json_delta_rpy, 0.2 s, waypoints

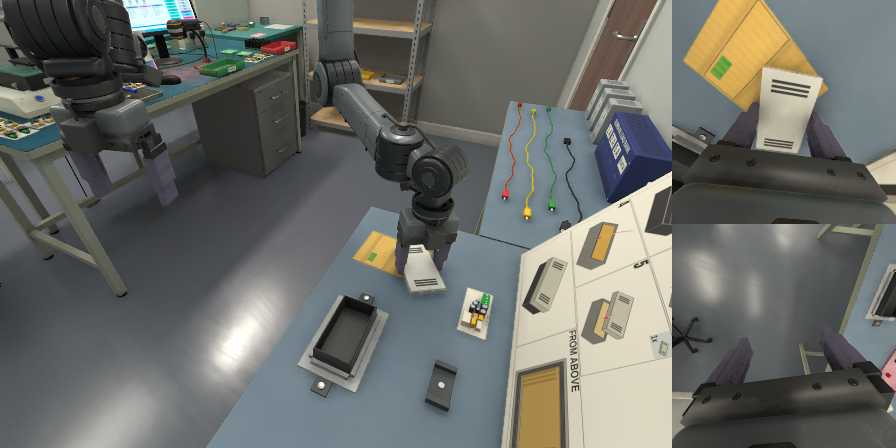R 503 48 230, 0 0 -100, 0 100 0, 94. L 358 479 19, 0 0 -100, -30 95 0, 66. Base. Camera 849 402 493, -77 -14 -62, -18 98 1

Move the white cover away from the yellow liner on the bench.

{"right": {"position": {"x": 0.1, "y": -0.1, "z": 0.0}}, "left": {"position": {"x": 0.0, "y": 0.0, "z": 10.0}, "rotation": {"roll": 0.3, "pitch": -0.3, "yaw": 0.0}, "grip": 0.59}, "base": {"forward": -0.5, "left": 0.4, "turn_left": 0.0}}
